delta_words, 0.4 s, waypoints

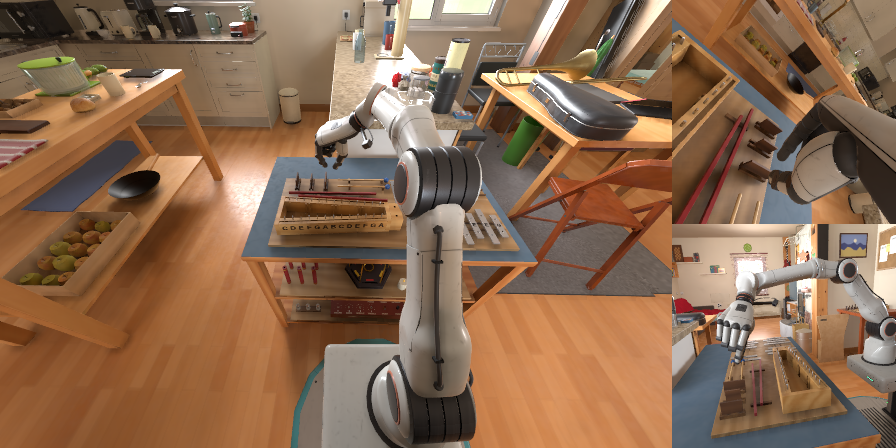R -22 483 742, -5 97 24, -98 -9 16, 6, tips 21 46 177, 22 85 178, 9 62 105, -14 57 94, -30 55 85. Base. Head 0 48. Camera 1349, 0 74 67, 100 0 0

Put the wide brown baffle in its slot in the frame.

R left 22 down 25 away 21 tipaway 1 ccw 6 tipleft 1 open 1t500500500i500501500m500500499r499500500l501500500 B500500500 E501500
